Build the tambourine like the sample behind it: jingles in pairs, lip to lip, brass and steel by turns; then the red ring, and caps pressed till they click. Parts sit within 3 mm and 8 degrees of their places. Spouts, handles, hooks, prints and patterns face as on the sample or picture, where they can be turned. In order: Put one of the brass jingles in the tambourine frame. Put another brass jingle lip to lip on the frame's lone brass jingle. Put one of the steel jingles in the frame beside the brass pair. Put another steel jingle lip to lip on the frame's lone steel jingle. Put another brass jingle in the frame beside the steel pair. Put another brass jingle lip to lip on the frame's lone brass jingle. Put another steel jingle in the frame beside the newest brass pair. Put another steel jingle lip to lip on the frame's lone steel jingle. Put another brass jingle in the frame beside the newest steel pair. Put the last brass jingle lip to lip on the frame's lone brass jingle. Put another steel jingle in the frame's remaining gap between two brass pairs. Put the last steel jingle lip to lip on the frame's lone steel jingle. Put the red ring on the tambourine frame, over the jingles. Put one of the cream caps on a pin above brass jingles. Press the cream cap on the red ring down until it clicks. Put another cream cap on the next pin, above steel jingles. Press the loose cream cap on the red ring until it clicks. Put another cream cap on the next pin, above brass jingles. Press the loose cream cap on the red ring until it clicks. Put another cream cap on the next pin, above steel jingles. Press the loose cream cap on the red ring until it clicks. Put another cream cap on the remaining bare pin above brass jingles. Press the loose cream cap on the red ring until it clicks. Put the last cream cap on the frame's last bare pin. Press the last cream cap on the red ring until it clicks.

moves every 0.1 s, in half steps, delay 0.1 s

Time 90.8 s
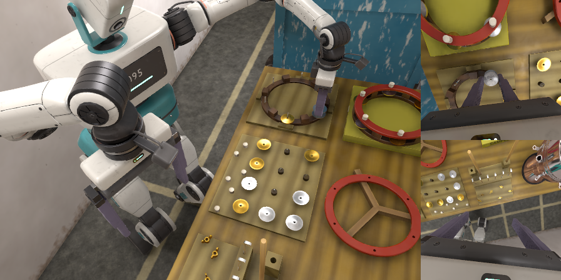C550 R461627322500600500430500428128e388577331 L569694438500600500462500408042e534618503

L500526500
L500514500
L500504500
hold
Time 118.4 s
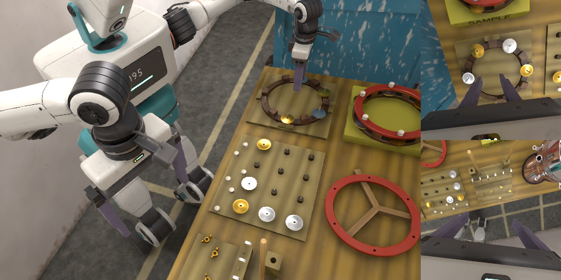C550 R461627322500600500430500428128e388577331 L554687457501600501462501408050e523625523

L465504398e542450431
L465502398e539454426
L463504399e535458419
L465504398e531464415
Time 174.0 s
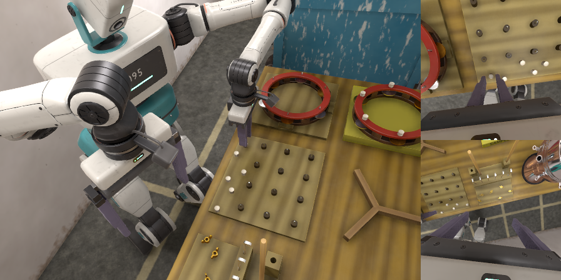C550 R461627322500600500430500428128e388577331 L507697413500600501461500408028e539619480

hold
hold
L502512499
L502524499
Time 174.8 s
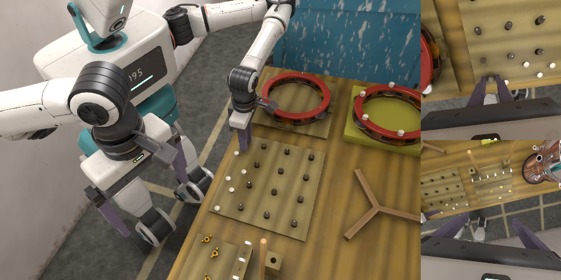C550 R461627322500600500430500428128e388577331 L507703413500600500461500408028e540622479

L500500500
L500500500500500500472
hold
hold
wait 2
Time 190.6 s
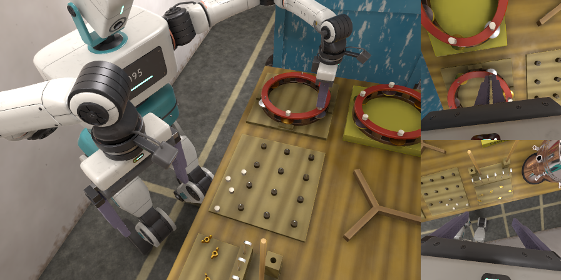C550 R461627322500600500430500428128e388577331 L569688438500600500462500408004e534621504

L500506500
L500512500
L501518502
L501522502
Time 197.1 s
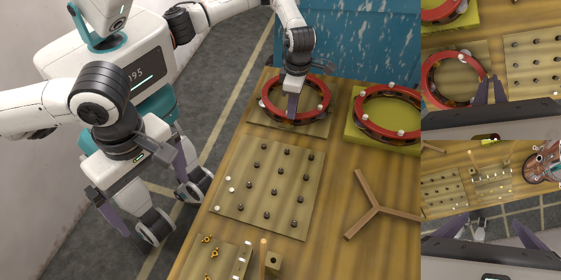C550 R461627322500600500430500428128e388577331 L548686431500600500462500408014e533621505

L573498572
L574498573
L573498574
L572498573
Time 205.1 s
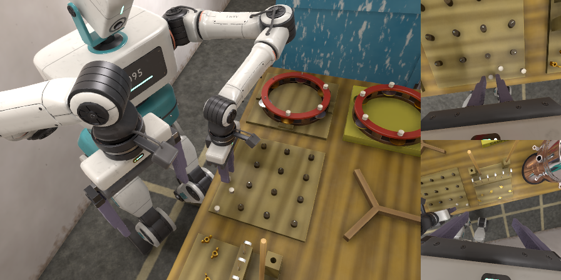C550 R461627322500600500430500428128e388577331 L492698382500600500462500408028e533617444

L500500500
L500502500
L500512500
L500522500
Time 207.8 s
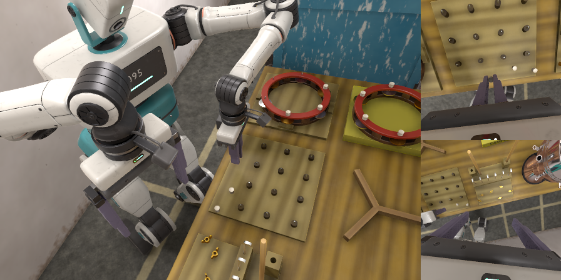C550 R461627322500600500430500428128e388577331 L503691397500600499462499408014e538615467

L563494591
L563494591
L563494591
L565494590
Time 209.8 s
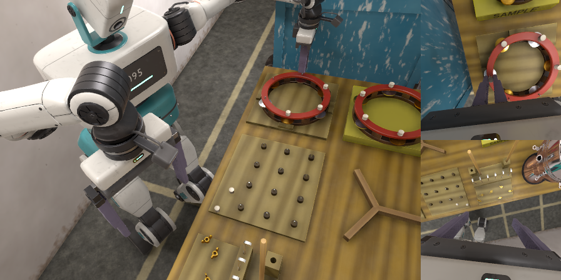C550 R461627322500600500430500428128e388577331 L563688483500600500462500408014e511633535

hold
hold
L502502499
L502504499
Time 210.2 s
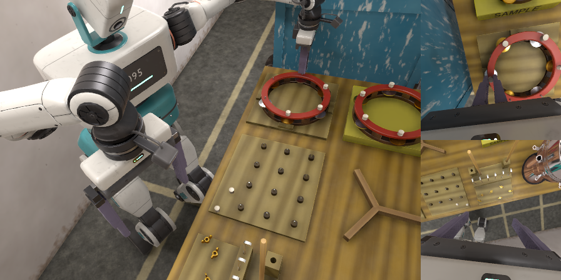C550 R461627322500600500430500428128e388577331 L564689483500600500462500408014e511633535

L499508498
L499512498
L500514500
L500512500
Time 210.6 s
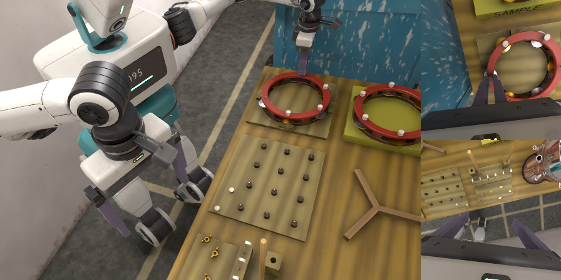C550 R461627322500600500430500428128e388577331 L563691483500600500462500408014e511633535

hold
L500502500
hold
hold
L500502500500500500510
L500502500500500500506
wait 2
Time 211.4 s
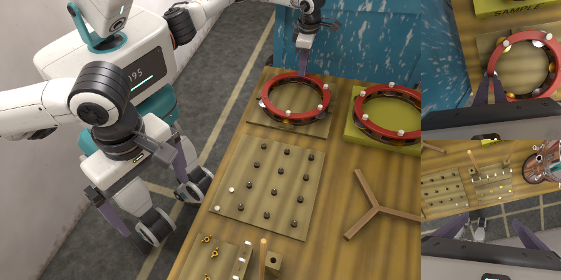C550 R461627322500600500430500428128e388577331 L563692483500600500462500408014e510633536

hold
hold
L500494500
L500484500
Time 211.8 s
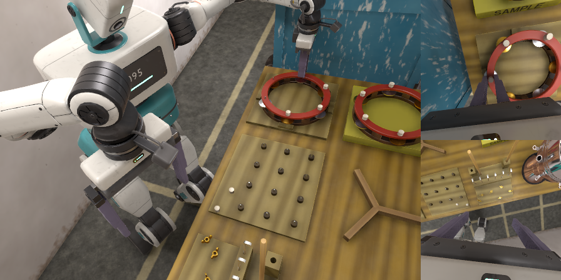C550 R461627322500600500430500428128e388577331 L563692483500600500462500408020e510633536

L500480500
L500482500
L500488500
hold
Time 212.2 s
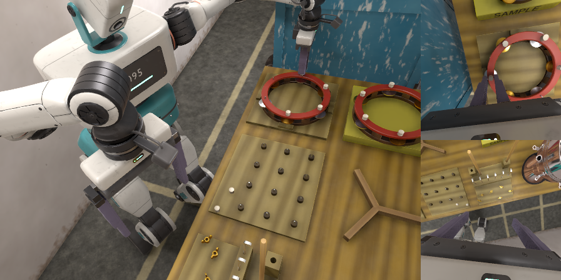C550 R461627322500600500430500428128e388577331 L563688483500600500462500408020e511632535

hold
L500500500500500500487
hold
hold
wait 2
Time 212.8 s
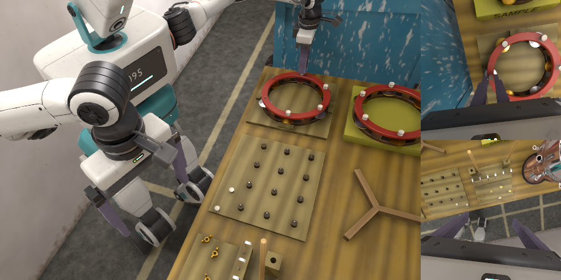C550 R461627322500600500430500428128e388577331 L563688483500600500462500408003e511632535

hold
L500502500
L500512500
L500522500
L500526500
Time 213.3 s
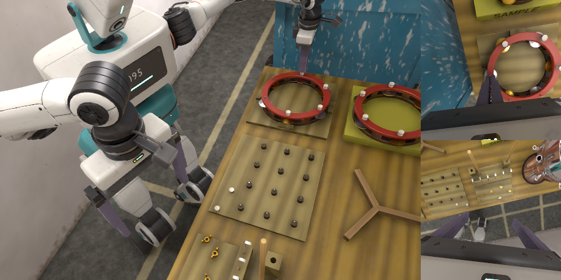C550 R461627322500600500430500428128e388577331 L563689483501600500462500408003e511632535

L501536502
L499538503
hold
hold
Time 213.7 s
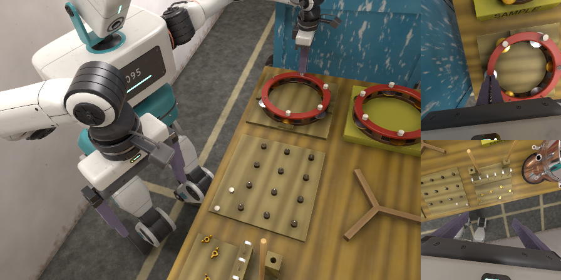C550 R460627322500600500430500428128e388577331 L563689483502600500462500408003e510632536

hold
L501514502
L498492496
L482478471
L464470442
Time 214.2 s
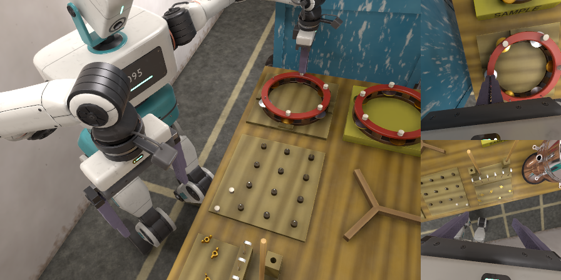C550 R461627322500600500430500428128e388577331 L563688482500600500462500408003e511632535

L451482422
L445498412500500500525
L442504406
L442504406
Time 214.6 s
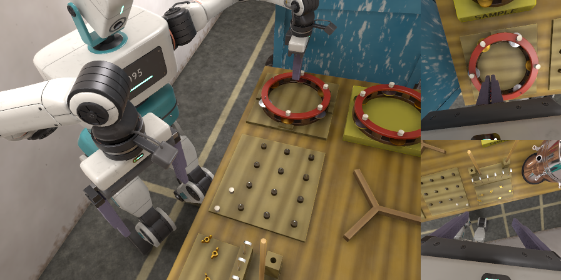C550 R461627322500600500430500428128e388577331 L552685465501600500462501408003e518629529

L442504406
L442504406e543474442
L442506406e544468435
L442504406
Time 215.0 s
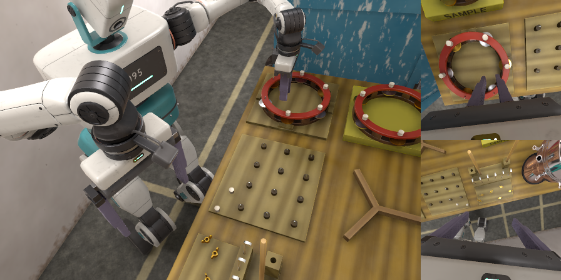C550 R461627322500600500430500428128e388577331 L539686444501600501462501408028e528623516

L442504406
L442504406
L442504406
L442504406
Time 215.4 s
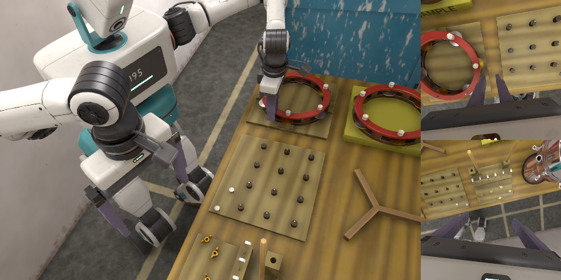C550 R461627322500600500430500428128e388577331 L526687424501600501462501408028e537618495

L442504406e517478397
L443504408e508480393
L442504406498500501500e500486393
L442504406e492490395
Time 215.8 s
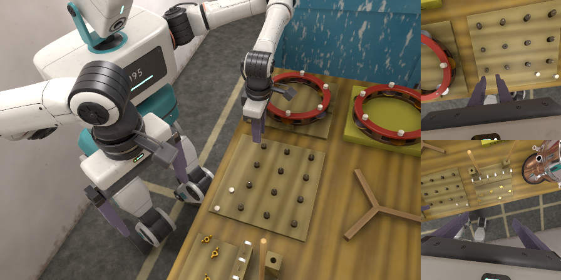C550 R461627322500600500430500428128e388577331 L514688404501600501462501408028e538614470

L442504406
L443504408
L445504412
L451506419
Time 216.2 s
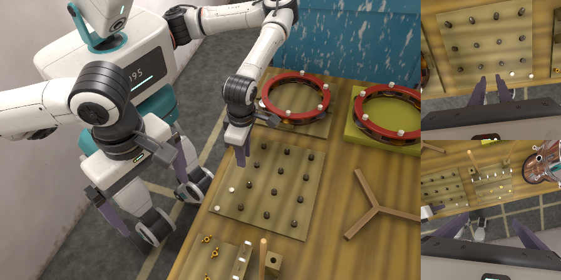C550 R461627322500600500430500428128e388577331 L501689383500600501462501408028e533613447

L463520441
L477534462
L490540482
L500538496
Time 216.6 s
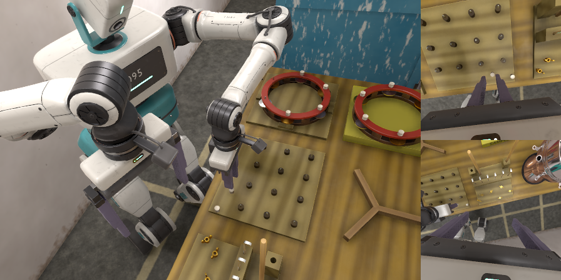C550 R461627322500600500430500428128e388577331 L494694372500600501462501408028e529617437

L502522499
L501508502
hold
hold
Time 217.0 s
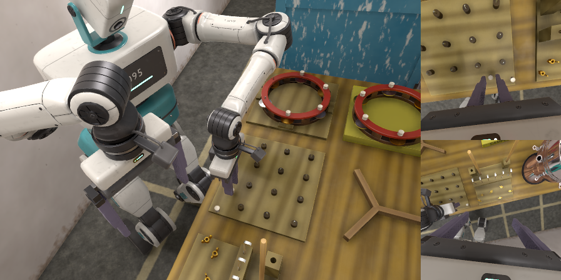C550 R461627322500600500430500428128e388577331 L494698372500600500462500408028e529618437

L500512500
L500522500
L500526500
L500522500e498502496
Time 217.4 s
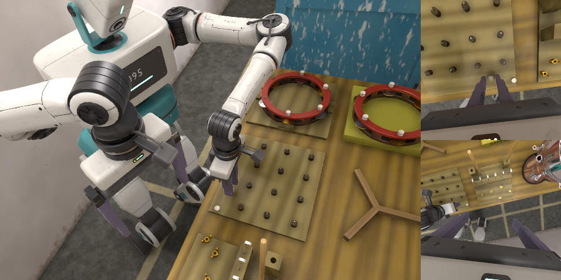C550 R461627322500600500430500428128e388577331 L494701372500600500462500408028e530620437

L500514500e499500498
hold
hold
L500500500500500500472
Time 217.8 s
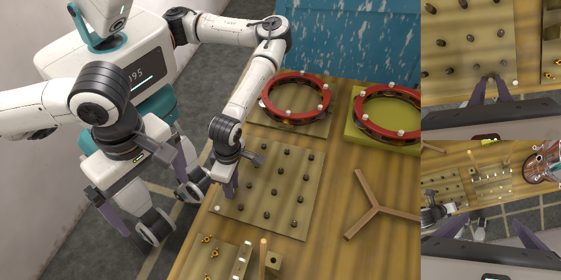C550 R461627322500600500430500428128e388577331 L494703372500600500462500408028e529620436

hold
hold
hold
hold
hold
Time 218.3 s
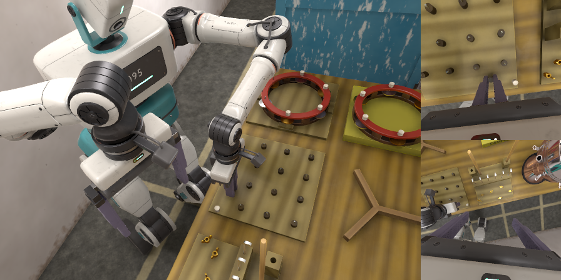C550 R461627322500600500430500428128e388577331 L494703372500600500462500408014e529620436

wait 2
L500476500
L501452502
L501436506
L507434517
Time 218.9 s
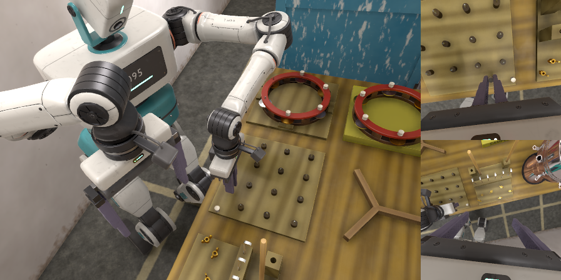C550 R461627322500600500430500428128e388577331 L494695372500600500462500408014e530616438

L520454544
L530478575
L538492593
L541498600e529498603
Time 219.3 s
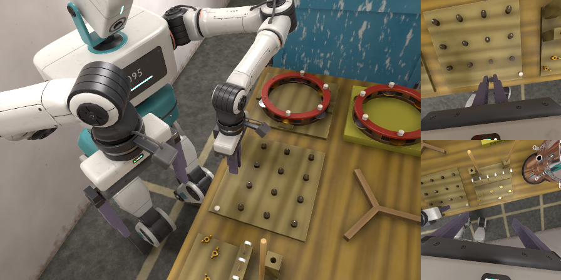C550 R461627322500600500430500428128e388577331 L500688386500600499462499408014e535613453

L542498602e522496611
L541498603
L541498603
L542498602
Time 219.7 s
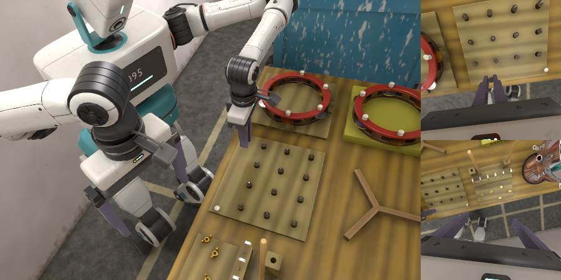C550 R461627322500600500430500428128e388577331 L509687409500600499462499408014e539614478

L542498602
L542498602
L542498602
L542498602
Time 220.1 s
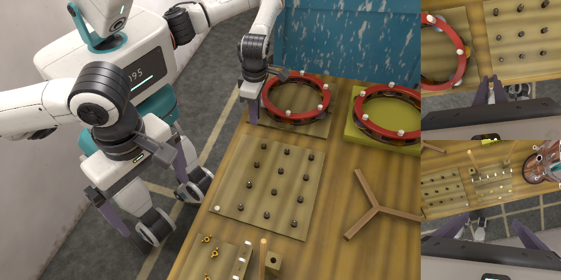C550 R461627322500600500430500428128e388577331 L518687431500600499462499408014e533620505

L542498602
L542498602
L542496602
L542496602
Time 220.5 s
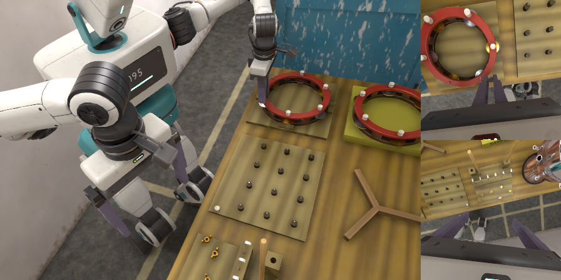C550 R461627322500600500430500428128e388577331 L527686453500600499462499408014e519628528

L541498600e425544566
L540498599e430542552
L536498583
L529502566
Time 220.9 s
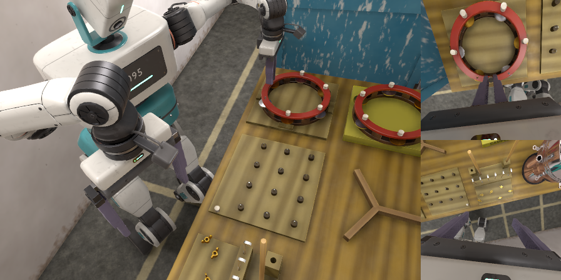C550 R461627323500600500430500428128e388577331 L535686473500600499462499408014e504636540

L519512542
L510520522
L504516507
hold
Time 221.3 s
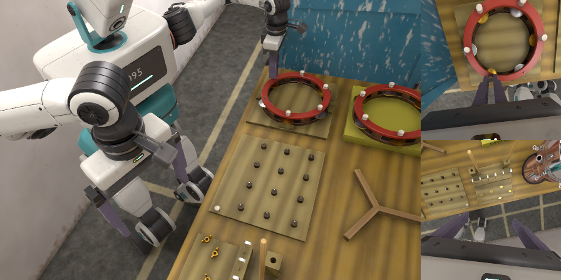C550 R461627322500600500430500428128e388577331 L537689479500600500462500408014e500638542

hold
L500500500
hold
L500502500
L500504500
L500508500
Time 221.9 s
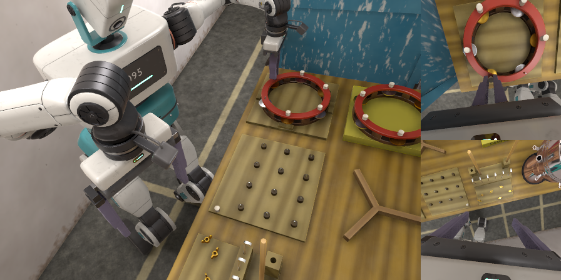C550 R461627322500600500430500428128e388577331 L537689479500600500462500408014e499638542

L500512500
L500512500
L500510500
L500506500
